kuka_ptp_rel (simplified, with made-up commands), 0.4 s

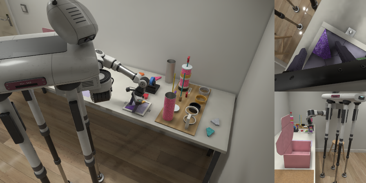R joints -90 96 113 129 86 87 144, 463 175 30, -38 0 -92, 1 100 0, 76. Torso joints 668. Base. Camera 195 -863 1003, 22 76 -61, 96 -28 0

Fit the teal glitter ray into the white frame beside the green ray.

PTP_REL {A1 0.47, A2 1.00, A3 -3.84, A4 2.65, A5 -1.91, A6 0.84, A7 -11.47}
SET_torso({t1 2.4})
